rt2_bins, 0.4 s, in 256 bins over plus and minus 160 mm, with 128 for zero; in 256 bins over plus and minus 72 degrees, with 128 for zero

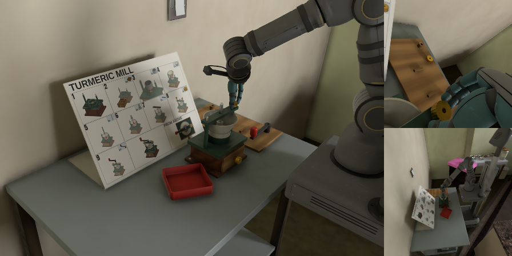R 429 82 177, 0 1 -100, 37 -93 -1, 30, tips 13 18 104, 17 61 105, 3 61 104. Base. Camera -87 907 640, 55 -67 -50, -76 -65 5

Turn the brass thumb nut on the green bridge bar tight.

0 127 128 127 128 127 203 154 128 128 128 129 129 128 128 129 129 128 128 128
